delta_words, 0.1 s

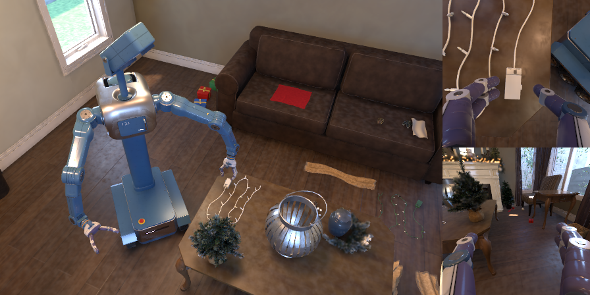R -613 1657 943, 82 16 -54, -55 -3 -84, 126, tips 0 -75 146, 12 74 147, -12 74 147. L 73 1782 1532, -13 94 -32, -92 0 39, 56, tips 0 37 146, 12 -36 147, -12 -36 147. Camera 2342, 1 70 72, 100 -2 0

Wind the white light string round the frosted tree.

R right 0 tipaway 0 L right 2 down 18 near 4 cw 1 open 1t500500501i500500500m500500500
